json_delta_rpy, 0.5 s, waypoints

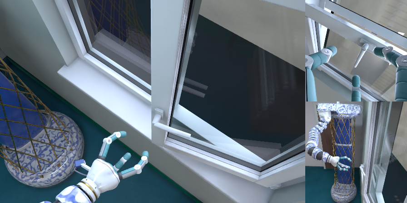R 789 275 1360, -7 94 -34, 8 35 93, 80, tips 0 -50 147, 41 23 147, -41 23 147. Camera 965 176 2102, -29 31 -91, 73 69 0

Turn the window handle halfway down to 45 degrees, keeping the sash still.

{"arm": {"position": {"x": 40.6, "y": 3.8, "z": -33.6}, "rotation": {"roll": 16.6, "pitch": -4.9, "yaw": -9.3}, "thumb": {"thumb_x": 0.0, "thumb_y": 2.1, "thumb_z": -0.2}, "index": {"index_x": 0.7, "index_y": 0.6, "index_z": -0.2}, "middle": {"middle_x": -0.8, "middle_y": 0.7, "middle_z": -0.2}}}
